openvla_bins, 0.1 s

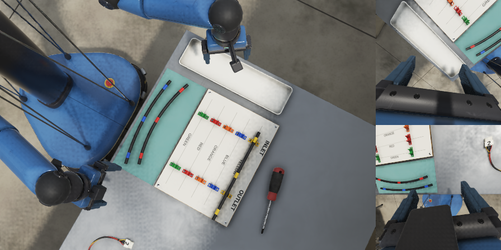R -215 161 1135, 36 9 93, -40 92 6, 94. L 105 -189 1145, 10 24 97, -99 10 7, 94. Base. Camera 2153, -2 -18 -98

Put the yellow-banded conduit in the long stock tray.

128 128 128 128 128 128 255 128 128 128 128 128 128 255 136 126 122
